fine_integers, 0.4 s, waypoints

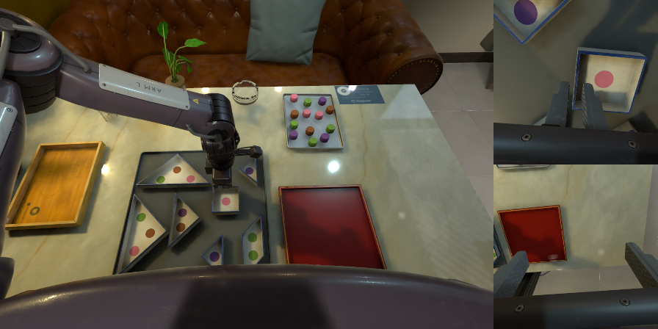R 457 -438 485, 1 0 -100, 0 -100 0, 110. L 445 53 61, 0 1 -100, -100 -1 0, 14. Base. Camera 124 -4 694, 52 -1 -86, -2 -100 0
45699,-43828,48469,31408,29,84,11000,44500,5299,6106,-22367,22046,102,1413,0,0,0

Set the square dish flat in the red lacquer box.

45672,-43852,48422,31399,28,80,11000,44608,5308,2941,-22347,22048,73,1413,0,0,0
